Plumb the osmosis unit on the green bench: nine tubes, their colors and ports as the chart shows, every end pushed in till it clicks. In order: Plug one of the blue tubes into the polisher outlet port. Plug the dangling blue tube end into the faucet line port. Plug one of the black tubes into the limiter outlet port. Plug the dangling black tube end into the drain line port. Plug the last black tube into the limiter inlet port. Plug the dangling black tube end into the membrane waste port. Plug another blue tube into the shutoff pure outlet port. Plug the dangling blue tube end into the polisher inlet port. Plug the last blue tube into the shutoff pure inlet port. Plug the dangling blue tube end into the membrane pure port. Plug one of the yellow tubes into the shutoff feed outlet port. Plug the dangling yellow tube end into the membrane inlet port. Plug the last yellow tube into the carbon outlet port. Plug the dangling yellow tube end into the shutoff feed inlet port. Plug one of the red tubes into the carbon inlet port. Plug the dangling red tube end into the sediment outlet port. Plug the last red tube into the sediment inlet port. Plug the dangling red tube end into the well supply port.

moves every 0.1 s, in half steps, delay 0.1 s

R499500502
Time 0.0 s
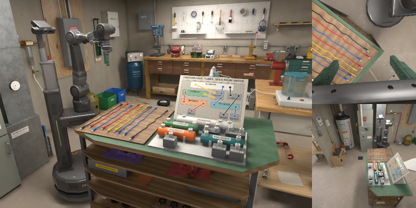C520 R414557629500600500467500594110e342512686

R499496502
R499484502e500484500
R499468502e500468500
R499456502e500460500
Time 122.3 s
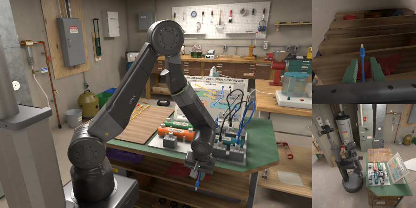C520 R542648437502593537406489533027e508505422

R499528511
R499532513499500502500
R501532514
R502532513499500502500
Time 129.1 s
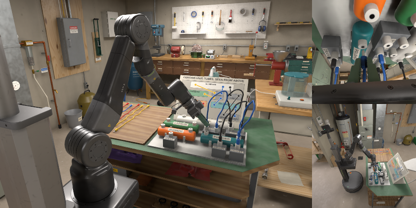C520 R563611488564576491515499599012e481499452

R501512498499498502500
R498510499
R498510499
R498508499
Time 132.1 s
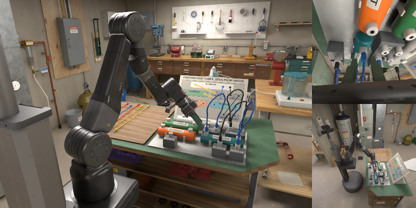C520 R555611489562578491512502599027e476497452

R395504533476486523500
R386514537473484528500
R382516540472482530500
R380516539471480532500
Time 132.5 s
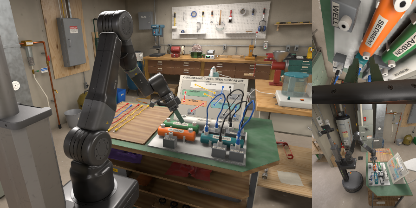C520 R529611497548586482498522598021e465495455

R379514538473480533500
R378510540474480534500
R378506540475480537500
R378502540477480538500
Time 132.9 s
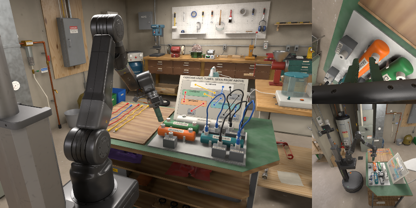C520 R506614505533590471478537591021e456498462

R378500540478480536500
R378500540480480537500
R379500541481480539500
R379500541482480540500
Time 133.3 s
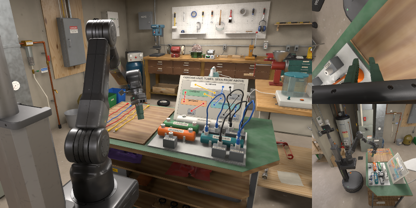C520 R479614514514591460454542578021e448502470

R379500541484480541500
R379498541486480542500
R379498541487482541500
R379498541488482542500
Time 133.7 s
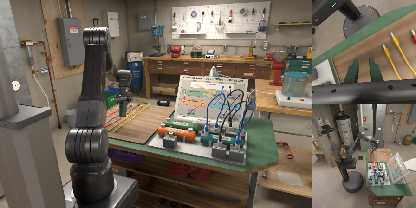C520 R449614525492585448428531563021e441509479

R380498539488482542500
R388508537491484541500
R401520535493488537500
R423536528494492531500
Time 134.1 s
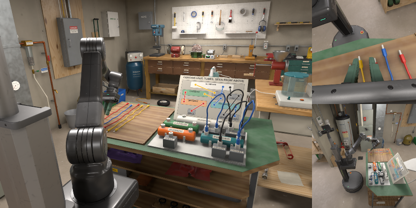C520 R423615534475576440414512550021e433519489

R444548519496494523500
R467544509498496512500
R486532504499498506500
R496516500
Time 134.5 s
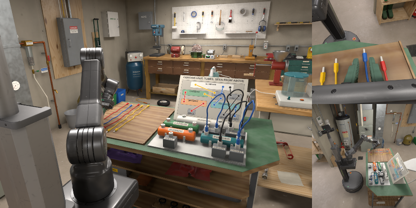C520 R412624538468570436411501546021e429530497

hold
hold
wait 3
R504498497
hold
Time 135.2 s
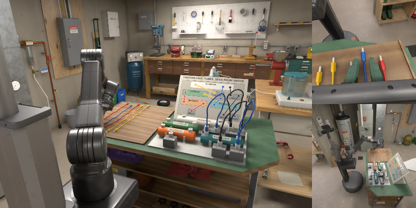C520 R412625538467569436411500546021e429531498

R504500497
hold
hold
hold
R498504492
